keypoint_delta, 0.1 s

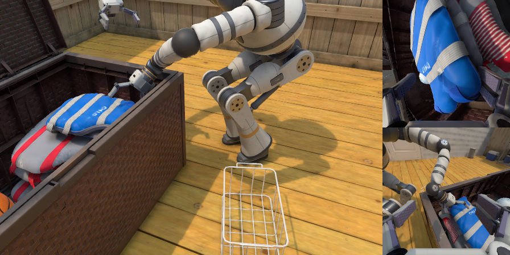R -270 357 1267, 49 43 -76, -81 -9 -58, 120. L -277 621 1084, -67 66 -35, 58 75 31, 120. Camera 1010, -1 56 83, 100 1 0

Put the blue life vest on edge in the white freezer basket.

R500500500 L502492502465463479520515509
